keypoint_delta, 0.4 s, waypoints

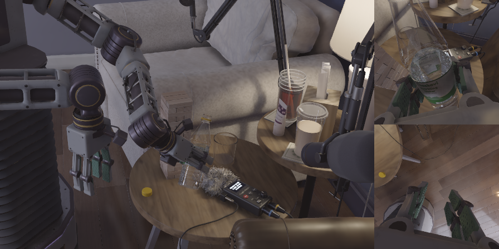R -183 703 920, 1 100 0, -53 1 -84, 49. L 64 837 1193, 59 69 41, 70 -20 -68, 58. Camera 1466, 2 51 86, 100 -4 0

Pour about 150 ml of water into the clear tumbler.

R500500501500501498500500499 L562463536463535505449533472
